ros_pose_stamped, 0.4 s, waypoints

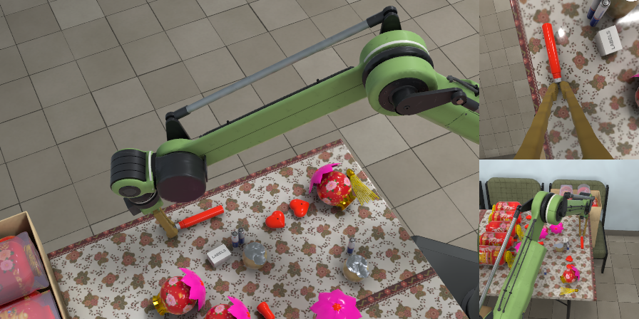R 827 316 18, -16 -16 -97, -71 71 0, 4. Camera 368 1065 1430, 21 -56 -80, -94 -34 -1
pose: {position: {x: 0.8269, y: 0.3161, z: 0.0182}, orientation: {x: 0.380, y: -0.918, z: 0.044, w: 0.107}}
gripper: {position: 0.0044}

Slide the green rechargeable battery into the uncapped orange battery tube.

pose: {position: {x: 0.8216, y: 0.3112, z: 0.0187}, orientation: {x: 0.380, y: -0.918, z: 0.044, w: 0.108}}
gripper: {position: 0.0072}
